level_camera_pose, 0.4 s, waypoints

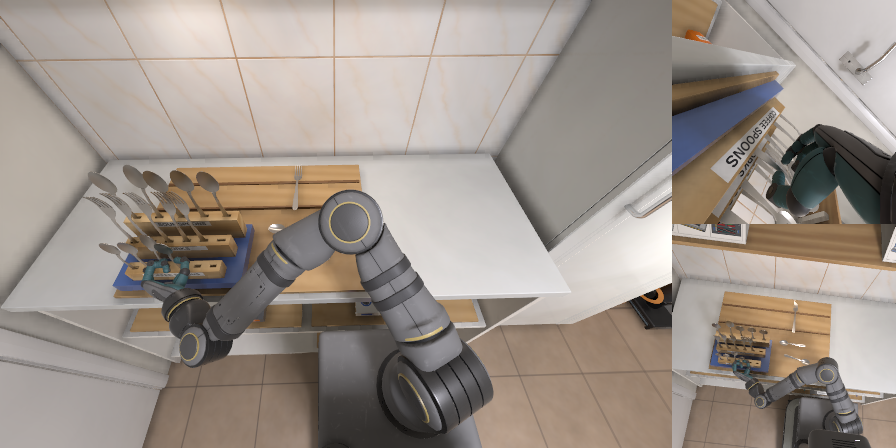R -343 482 276, -13 5 99, -99 -5 -13, 5, tips 15 27 91, 15 52 91, 5 36 62. Base. Head -2 53. Camera 595, 0 80 60, 100 0 0
R414620319487505599401495487005t500500500i500500500m500500500 B500500500 E500500

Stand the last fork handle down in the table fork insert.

R415620314486505599401495486007t500498500i500501500
